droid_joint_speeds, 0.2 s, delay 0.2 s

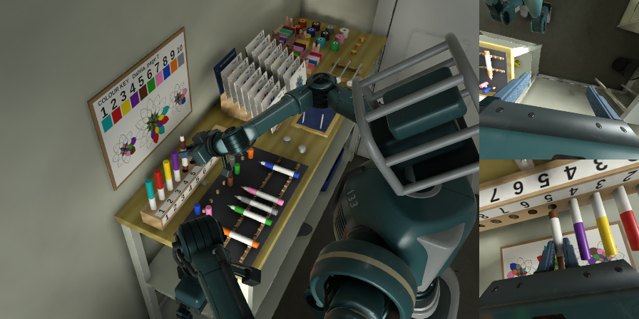R joints 85 29 -96 94 -151 65 -97, 642 -98 126, 82 0 -57, 0 100 0, 16. L joints 8 111 14 127 120 -95 39, 295 342 259, 0 0 -100, 0 100 0, 110. Torso joints 347. Base. Camera 61 661 1022, 33 -63 -70, -88 -47 0

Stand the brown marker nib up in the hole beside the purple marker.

[-0.13, -0.03, -0.05, -0.08, -0.16, -0.08, 0.09, 1.00, -0.01, 0.01, 0.00, 0.00, 0.00, 0.00, 0.00, 0.00, 0.000, 0.000, 0.000, 0.00]
